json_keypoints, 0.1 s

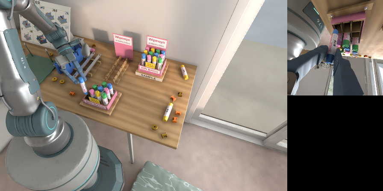R 323 7 173, -36 -62 -70, 86 -50 1, 22. Base. Camera -125 -458 827, 57 18 -80, 33 -94 2
{"arm": {"points": [365.7, 81.8, 256.5, 304.9, 17.6, 172.7, 341.0, -3.5, 173.0]}, "base": [0.0, 0.0, 0.000]}

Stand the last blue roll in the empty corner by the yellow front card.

{"arm": {"points": [365.5, 79.2, 252.9, 306.2, 14.0, 169.0, 340.4, -5.9, 169.7]}, "base": [0.2, -0.1, 0.000]}
